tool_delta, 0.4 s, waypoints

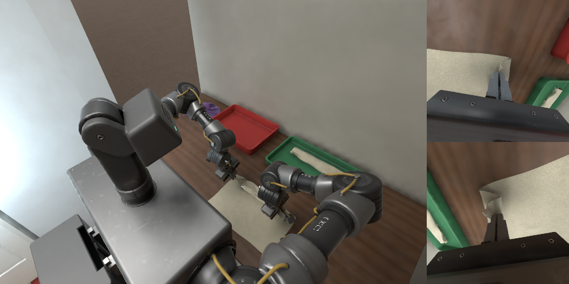R 186 868 484, 23 95 22, -69 32 -64, 2. L 14 868 670, 24 94 22, 69 -33 65, 2. Base. Camera 1755, -6 68 73, 100 9 0

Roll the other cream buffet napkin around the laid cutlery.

R500526502501500500503 L500474503499500500498 B499500500
